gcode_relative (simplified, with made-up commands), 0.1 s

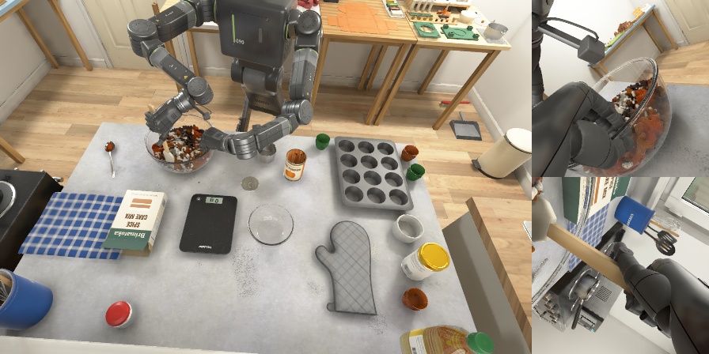R 581 -170 219, 17 -94 -30, 96 22 -16, 0, tips 62 99 76, 23 44 59, 5 45 54, -13 42 47, -28 38 44. L 495 20 103, -11 -40 -91, 24 88 -42, 0, tips 16 -39 124, 19 -53 125, 4 -49 125, -12 -47 122, -28 -50 109. Base. Camera 1067 416 865, -55 -17 -82, -35 94 4

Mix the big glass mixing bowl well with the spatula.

T1 G91 G1 X-14.2 Y2.6 Z1.7 A0.3 B0.7 C-0.1 S0.0
T2 G91 G1 X0.3 Y0.2 Z-0.2
